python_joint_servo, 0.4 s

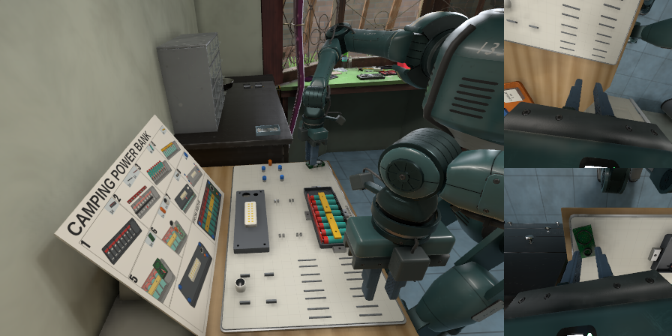R joints 97 64 -124 127 -105 66 -127, 334 -259 37, 0 1 -100, -22 98 0, 26. L joints 97 73 -101 125 -91 85 -40, 359 298 138, 0 0 -100, -100 2 0, 23. Torso joints 346. Base. Camera 530 539 499, 0 -86 -52, -100 3 -5
right.servo_j([1.691, 1.116, -2.156, 2.216, -1.826, 1.157, -2.224])
right.gripper.move(0.026)
left.servo_j([1.693, 1.280, -1.764, 2.182, -1.586, 1.484, -0.694])
left.gripper.move(0.023)
torso.move(0.346)
base.move(0.000, 0.000, 0.000)

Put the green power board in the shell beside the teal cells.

right.servo_j([1.678, 1.111, -2.159, 2.209, -1.838, 1.146, -2.222])
left.servo_j([1.693, 1.279, -1.764, 2.183, -1.586, 1.484, -0.693])
